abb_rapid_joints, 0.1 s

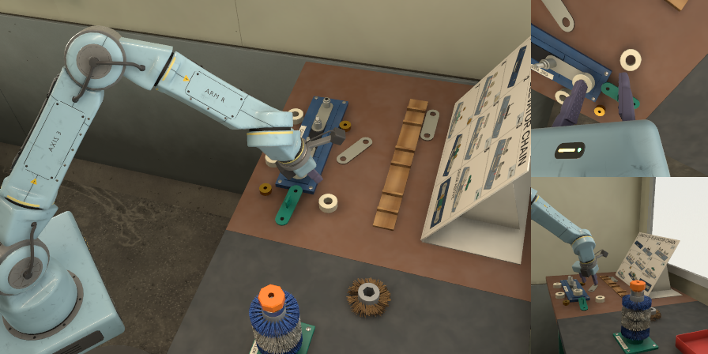R joints -19 43 -45 99 -108 -39 -41, 661 -107 90, 43 -6 -90, -14 -99 0, 49. Torso joints 493. Base. Camera 245 -832 1056, 26 61 -75, 87 -49 -10
MoveAbsJ [-18.7,43.4,-44.6,98.7,-108.1,-39.2,-41.4], vmax, fine, tool0;
g_MoveTo 48.9;
Set_torso [493.1];
Set_base [0.0,0.0,0.0];

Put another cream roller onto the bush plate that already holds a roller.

MoveAbsJ [-13.7,44.9,-42.0,99.2,-104.0,-36.2,-46.9], vmax, fine, tool0;
